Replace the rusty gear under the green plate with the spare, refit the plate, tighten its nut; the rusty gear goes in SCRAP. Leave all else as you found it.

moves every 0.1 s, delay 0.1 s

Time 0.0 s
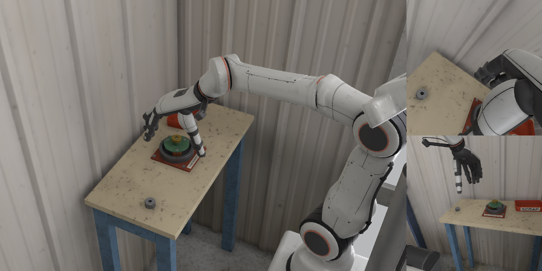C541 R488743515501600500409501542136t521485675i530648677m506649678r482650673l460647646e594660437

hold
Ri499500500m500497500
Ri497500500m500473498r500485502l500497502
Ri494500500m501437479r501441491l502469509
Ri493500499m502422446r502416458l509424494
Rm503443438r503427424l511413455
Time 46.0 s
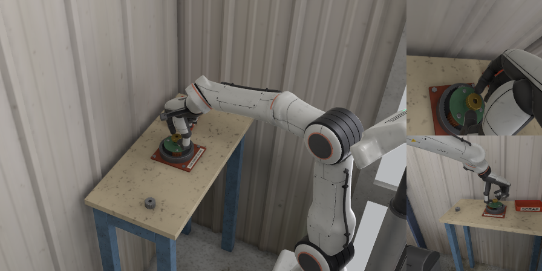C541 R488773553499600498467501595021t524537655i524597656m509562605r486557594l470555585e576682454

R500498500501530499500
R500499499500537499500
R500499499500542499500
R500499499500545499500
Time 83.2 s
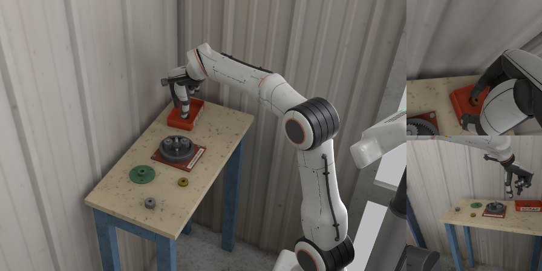C541 R488763575500600500453500589020t521537676i522596678m509561603r486558591l469556582e569684466

R487498444499476500500m500501502r500499502l500500502
R487501442498476501500r500499502l500500502
R487502442498475501500
R487503442498475500500l501499501
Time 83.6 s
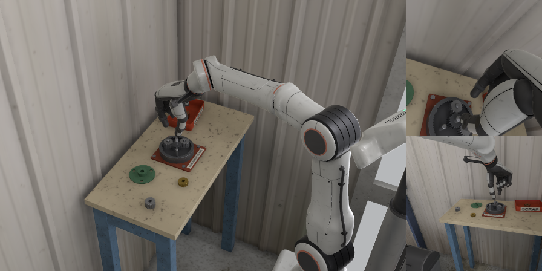C541 R482763551500600501424500565020t521537676i522596678m509562605r486557594l469556584e577681455

R487504443498475500500
R487506443498475500500
R487507444498476500500
R487509444498476501500
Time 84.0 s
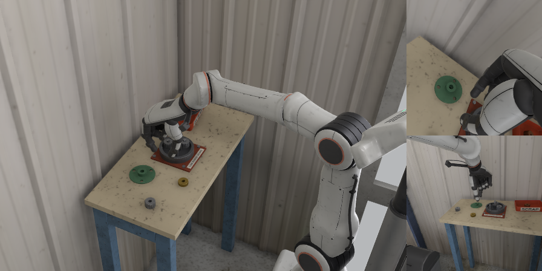C541 R477765529501600501407501537020t521537676i522596678m509562605r486557594l470555584e581681449

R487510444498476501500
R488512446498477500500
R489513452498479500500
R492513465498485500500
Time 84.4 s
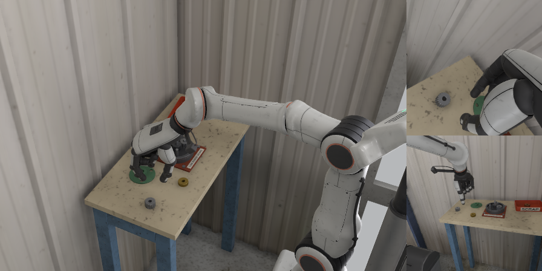C541 R471770503501600502400501499020t521537676i522596678m509562605r486557594l470555584e583681446

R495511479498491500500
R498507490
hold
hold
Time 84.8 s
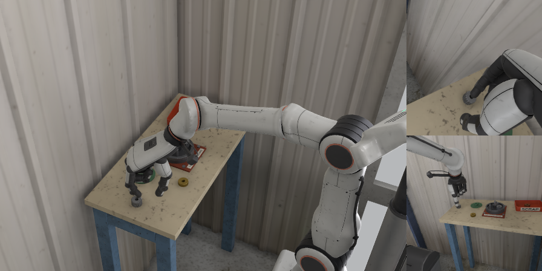C541 R470773497501600500400501491020t521537676i522596678m509562605r486557594l470555584e583681447

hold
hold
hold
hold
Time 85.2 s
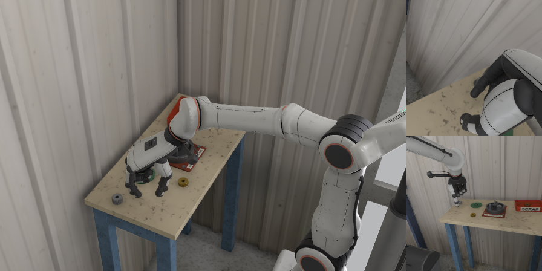C541 R470773497501600500400501491020t521537676i522596678m509562605r486557594l470555584e582681447

R508497495
R518494489
R531491482
R541490477
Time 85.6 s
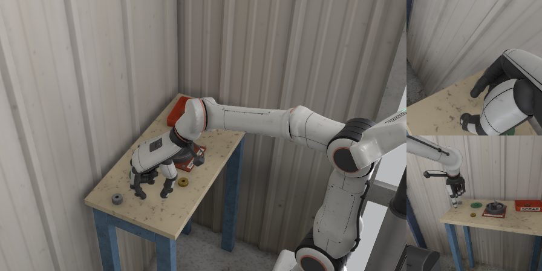C541 R475772494501600500400501491020t521537676i522596678m509562605r486557594l470555584e586681444

R545494474
R543500476
R531509483
R517516490
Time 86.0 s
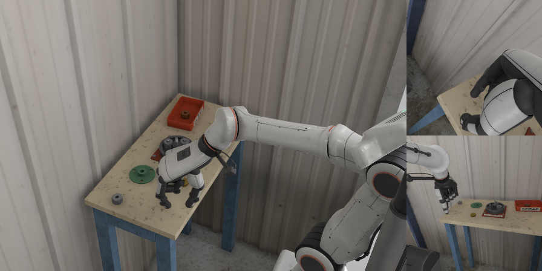C541 R494771483499600500400499492020t521537676i522596678m509562605r486557594l470555584e607685428

R507521496
R502520499
R500516501
R501512501
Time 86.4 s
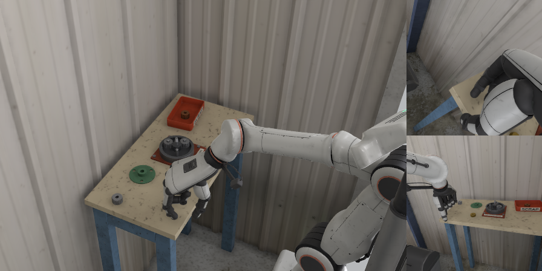C541 R496780481501600500400501491020t521537676i522596678m509562605r486557594l470555584e606685429

hold
R500501500
hold
hold
hold
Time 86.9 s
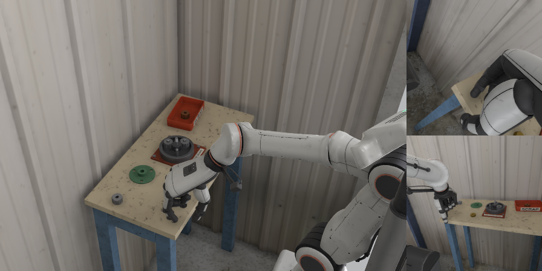C541 R496781482501600500400501491020t521537676i522596678m509562605r486557594l470555584e605685429

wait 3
R500499501
hold
hold
R500500500
R500496500
R499488500
R491482504
R478481509
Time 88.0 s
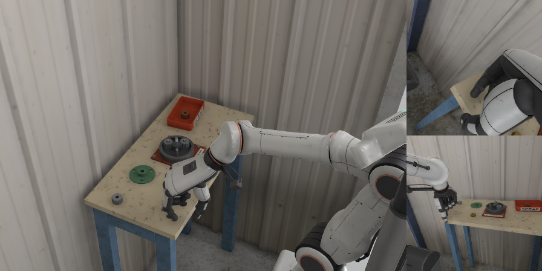C541 R495778482501600500400500491020t521537676i522596678m509562605r486557594l470555584e605684429

R464485515
R451490520
R444495523
R442499523
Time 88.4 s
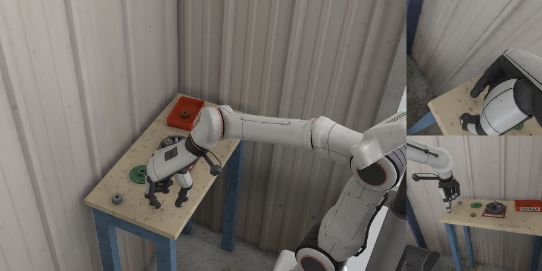C541 R478772489502600500400502491020t521537676i522596678m509562605r486557594l470555584e588681443

R443501523
R444502522
R453503519
R466502514
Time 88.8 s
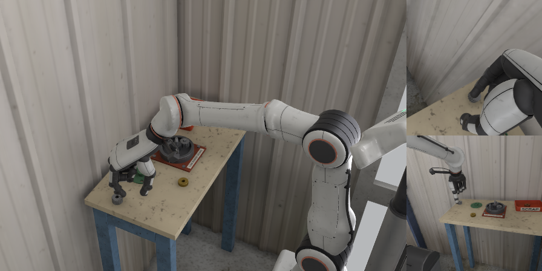C541 R456773498503600499400503491020t521537676i522596678m509562605r486557594l470555584e572682453

R481500508
R493499503
hold
hold
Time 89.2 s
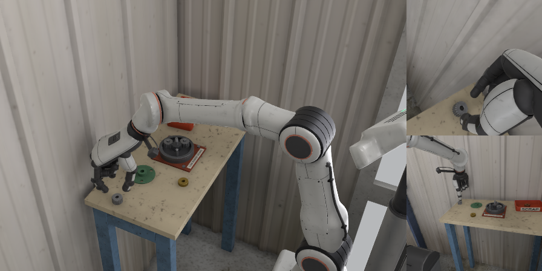C541 R445773501502600499400502491020t521537676i522596678m509562605r486557594l470555584e563684458

R501500500500500501500
hold
hold
hold
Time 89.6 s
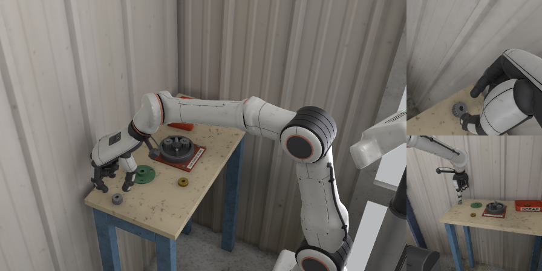C541 R445774501501600500400501491020t521537676i522596678m509562605r486557594l470555584e564684458

R502499500
R502498500
hold
hold
hold
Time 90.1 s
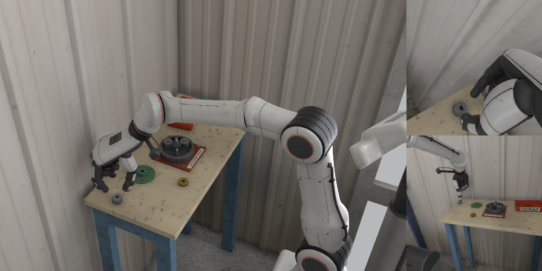C541 R446773501501600500400501491020t521537676i522596678m509562605r486557594l470555584e564684458

R501505498
R501511496
R501514497
R501512499
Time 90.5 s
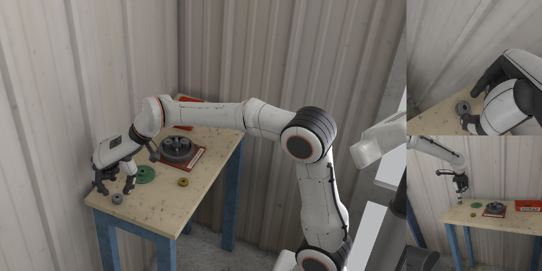C541 R446777501501600500400501491020t521537676i522596678m509562605r486557594l470555584e564684458

R501511500
R501508499
R501504499
hold
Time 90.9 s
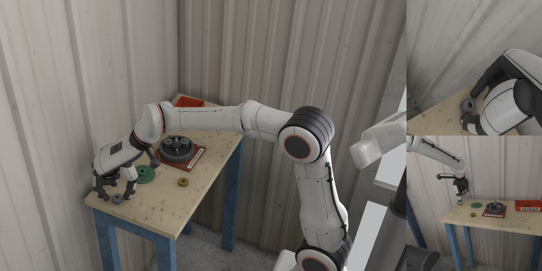C541 R446781500501600500400501491020t521537676i522596678m509562605r486557594l470555584e563684459

hold
Rt500502500i500497500
Rt500504500i501495500
hold
Rt500504500i501495500m499500500
Rt500503500i500495500
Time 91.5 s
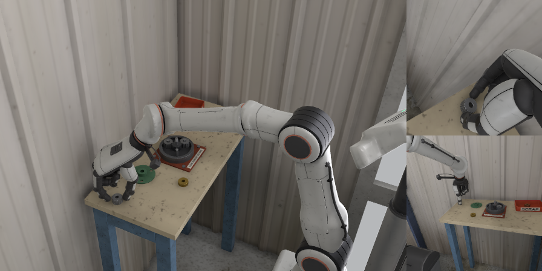C541 R446781500501600500400501491015t521540676i522592678m509562605r486557594l470555584e563684458

Rt500504500i500495500
Rt500499500i499499499m501500500
Rt500506499i500493498m501500499r500500498l500501499
Rt501512497i501487496m501500495r500500496l501501496
